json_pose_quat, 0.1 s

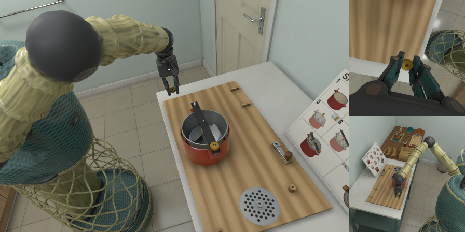R 551 223 137, 1 0 -100, -95 -30 -1, 23. Camera 757 -513 747, -21 67 -72, 98 13 -16
{"arm": {"position": [0.551, 0.223, 0.137], "rotation": [0.004, -0.807, 0.591, -0.001], "gripper": 0.023}}

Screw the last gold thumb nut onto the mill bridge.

{"arm": {"position": [0.575, 0.197, 0.165], "rotation": [0.000, -0.901, 0.434, -0.002], "gripper": 0.000}}
